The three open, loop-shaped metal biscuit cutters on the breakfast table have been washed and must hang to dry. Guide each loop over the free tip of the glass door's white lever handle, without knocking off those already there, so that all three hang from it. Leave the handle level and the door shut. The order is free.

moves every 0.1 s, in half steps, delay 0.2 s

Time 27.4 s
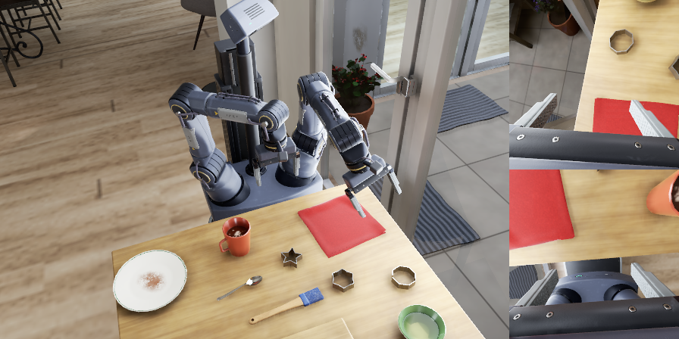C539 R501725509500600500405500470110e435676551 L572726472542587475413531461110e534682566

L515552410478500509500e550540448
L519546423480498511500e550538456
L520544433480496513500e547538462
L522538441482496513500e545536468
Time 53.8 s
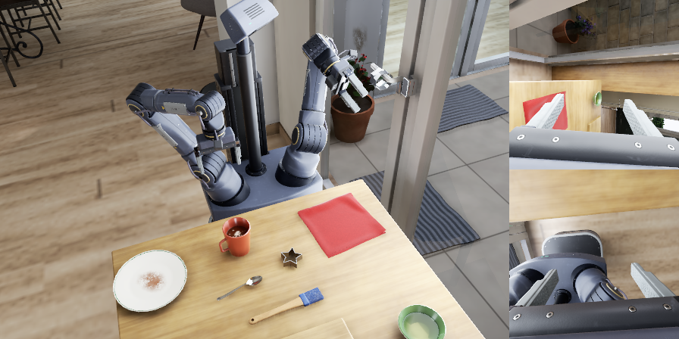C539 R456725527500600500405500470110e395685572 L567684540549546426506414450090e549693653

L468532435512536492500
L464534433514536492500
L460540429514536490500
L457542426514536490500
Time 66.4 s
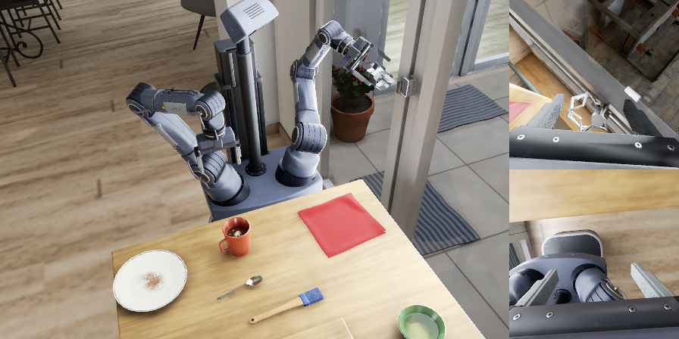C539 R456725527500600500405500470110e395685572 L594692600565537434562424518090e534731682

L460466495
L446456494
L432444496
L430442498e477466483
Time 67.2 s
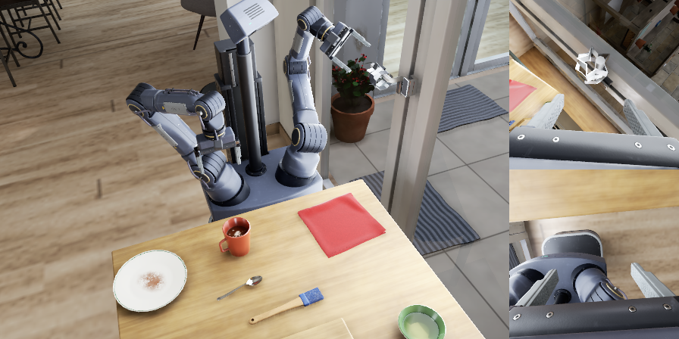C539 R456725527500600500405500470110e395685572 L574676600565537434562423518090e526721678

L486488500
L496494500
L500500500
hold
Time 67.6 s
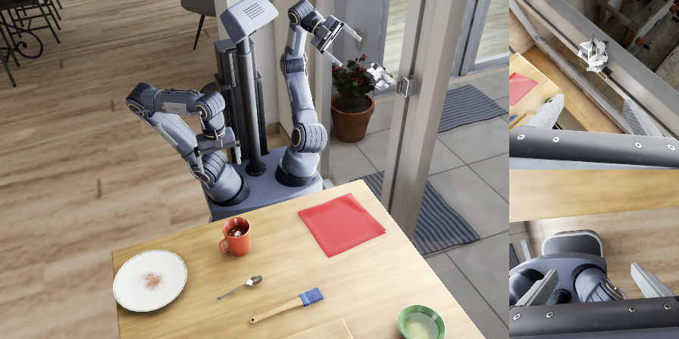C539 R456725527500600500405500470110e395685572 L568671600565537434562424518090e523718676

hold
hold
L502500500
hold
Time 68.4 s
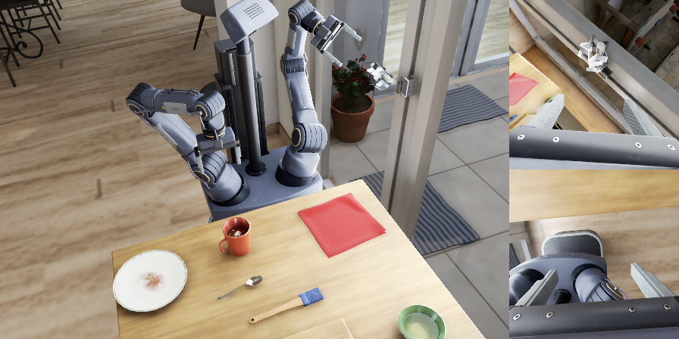C539 R456725527500600500405500470110e395685572 L568671601565537434562424518090e523718676

done
